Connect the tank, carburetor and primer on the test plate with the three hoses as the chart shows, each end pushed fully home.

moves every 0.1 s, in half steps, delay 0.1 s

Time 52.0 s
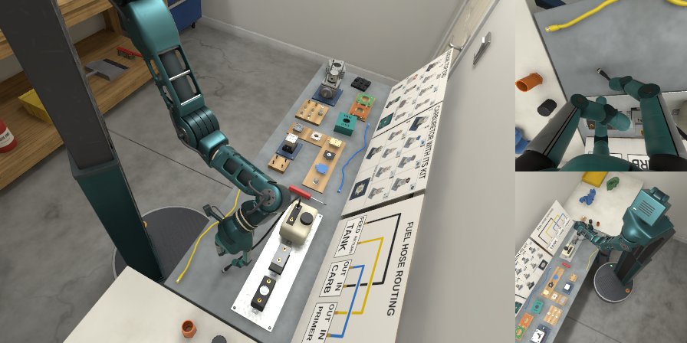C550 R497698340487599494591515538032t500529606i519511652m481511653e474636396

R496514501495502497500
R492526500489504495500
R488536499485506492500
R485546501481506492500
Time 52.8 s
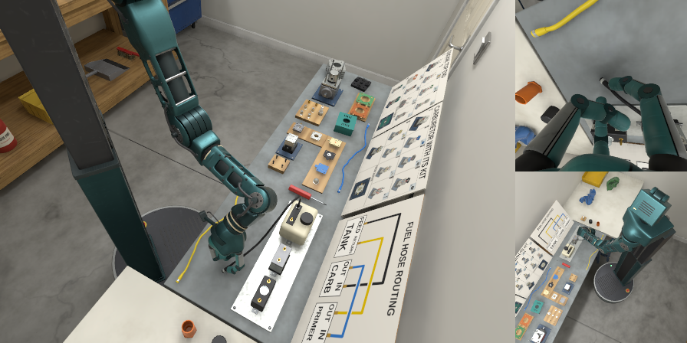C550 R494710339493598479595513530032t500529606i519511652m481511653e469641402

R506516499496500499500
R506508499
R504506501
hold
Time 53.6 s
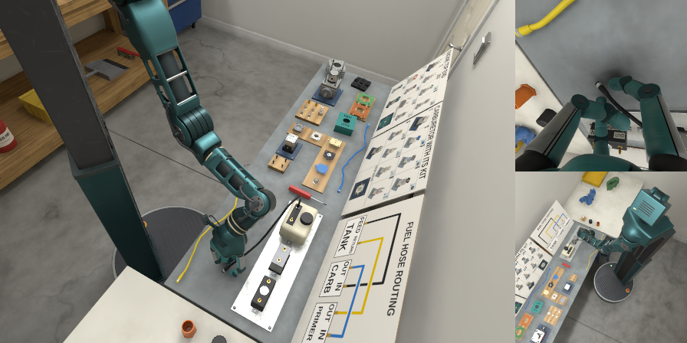C550 R495714339494597476595513529032t500529606i519511652m481511653e470640402

Ri485491492m516491492
Ri485492491m515491490
Ri485491489m515491489
hold
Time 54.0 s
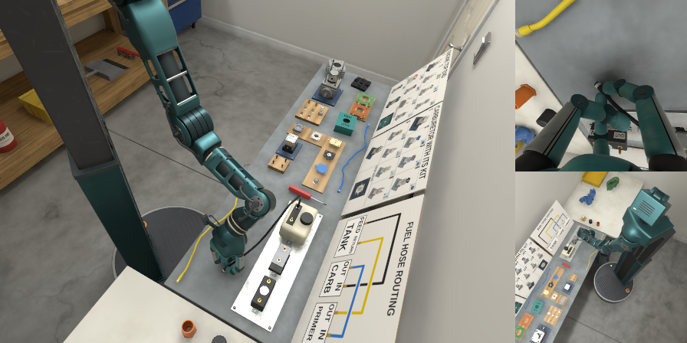C550 R495714339494597476595513529018t500529606i510506649m491505649e470640402

Rt500500499
Rt500500498
hold
hold
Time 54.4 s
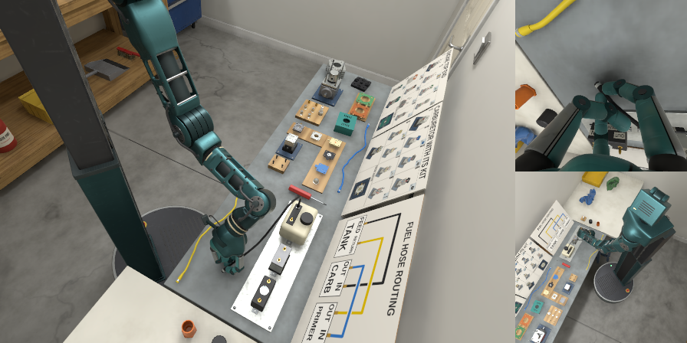C550 R495714339494597476595513529017t500529605i510506649m491505649e470640402

hold
hold
Rt500500501i485491489m515491489
Rt500500502
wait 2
Rt500500498
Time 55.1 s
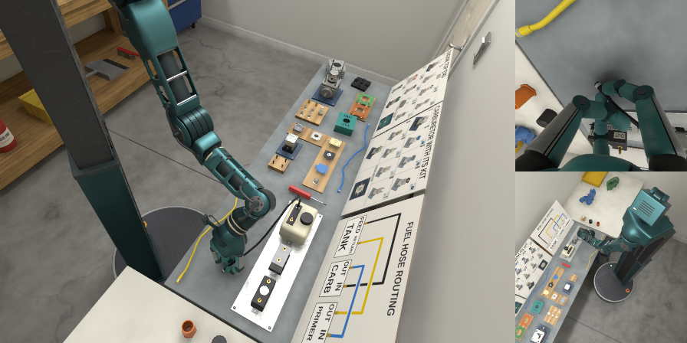C550 R495714339494597476595513529017t500529605i510506648m491505648e470640402

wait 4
R500490500
R500478500
R500462500
R500452502
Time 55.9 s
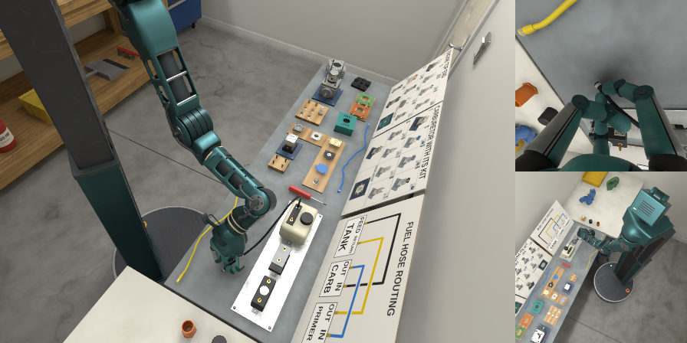C550 R495712339494597476595513529017t500529604i510506648m491505648e469640402

R500456502
R500468502
R500484500
R500494498
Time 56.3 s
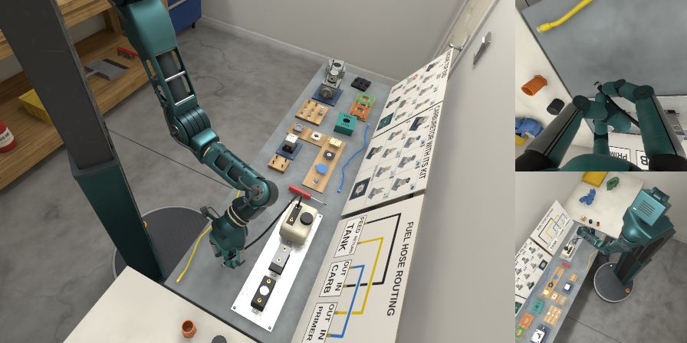C550 R495704339494597476595513529017t500529604i510506648m491505648e468642404

hold
hold
R500492500501502494500
R500482500503504488500
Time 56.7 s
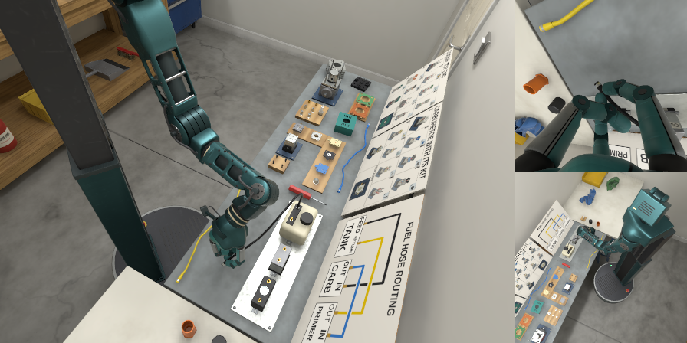C550 R495703339494597476595513529017t500529604i510506648m491505648e468641403

R500468502503508480500
R503456505505512470500
R512440509506514458500
R526428512507516450500
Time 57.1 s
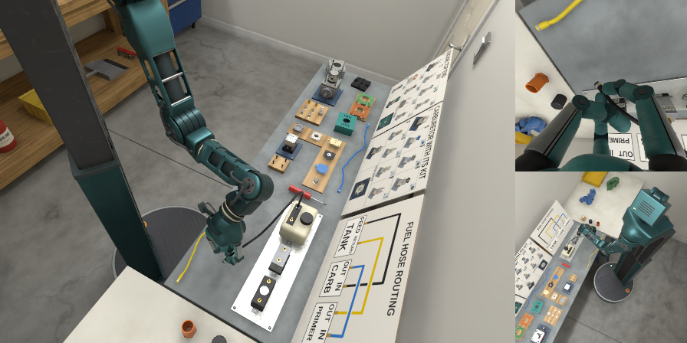C550 R496697340506597478597499524017t500529604i510506648m491505648e464643405

R547432517505516444500
R568444516506518440500
R582470511511520445500
R585490503518524451500
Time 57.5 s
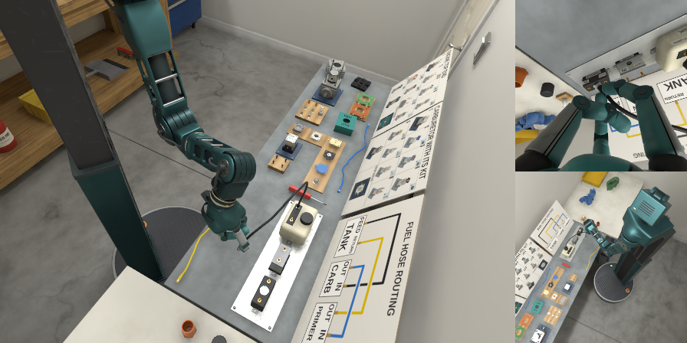C550 R506684343540589479592462512017t500529604i510506648m491505648e459645406

R579512498519522455500
R563524494513518460500
R545530492509512469500
R530528495505508479500
